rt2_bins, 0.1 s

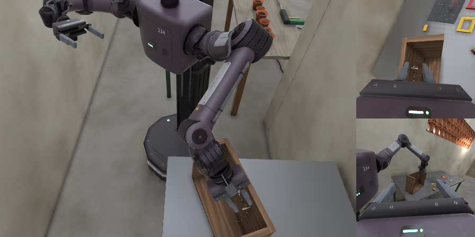R 388 -88 1277, -9 99 -7, 96 11 24, 110. L 423 640 1064, -8 62 -78, 81 -41 -41, 35. Camera 743 684 1825, -45 -42 -79, -68 73 -1

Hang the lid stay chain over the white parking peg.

0 128 128 128 128 128 128 0 129 123 141 128 128 128 147
